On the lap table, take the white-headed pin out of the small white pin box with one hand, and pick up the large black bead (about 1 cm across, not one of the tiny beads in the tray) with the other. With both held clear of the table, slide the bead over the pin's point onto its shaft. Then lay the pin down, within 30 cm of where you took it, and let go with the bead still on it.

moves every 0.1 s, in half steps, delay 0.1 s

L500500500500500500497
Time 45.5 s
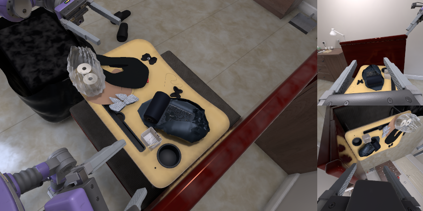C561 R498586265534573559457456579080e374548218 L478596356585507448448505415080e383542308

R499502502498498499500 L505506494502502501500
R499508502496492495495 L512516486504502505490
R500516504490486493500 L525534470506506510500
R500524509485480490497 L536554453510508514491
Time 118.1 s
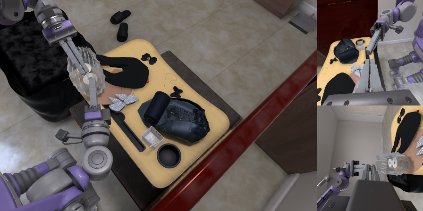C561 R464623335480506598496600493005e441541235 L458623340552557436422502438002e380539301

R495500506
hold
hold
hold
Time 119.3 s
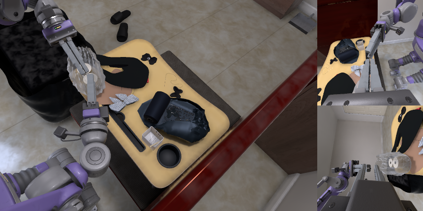C561 R463623336480506598496600493024e441541235 L458623340552557436422502438002e380539301

hold
hold
hold
hold
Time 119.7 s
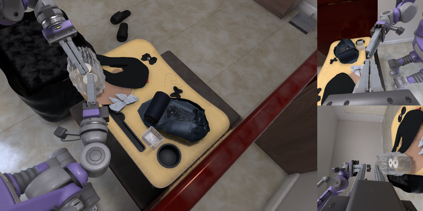C561 R463623336480506598496600493024e441541235 L458623340552557436422502438002e380539301

hold
hold
hold
hold
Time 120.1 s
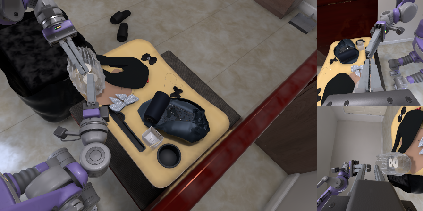C561 R463623336480506598496600493024e441541235 L458623340552557436422502438002e380539301

hold
hold
hold
hold
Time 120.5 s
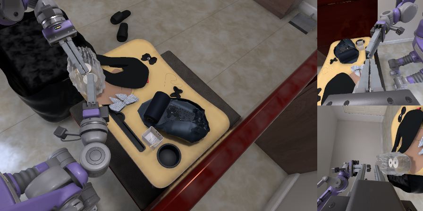C561 R463623336480506598496600493024e441541235 L458623340552557436422502438002e380539301

hold
hold
hold
hold
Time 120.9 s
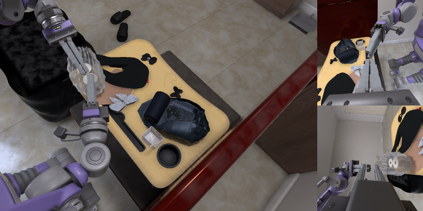C561 R463623336480506598496600493024e441541235 L458623340552557436422502438002e380539301

hold
hold
hold
hold
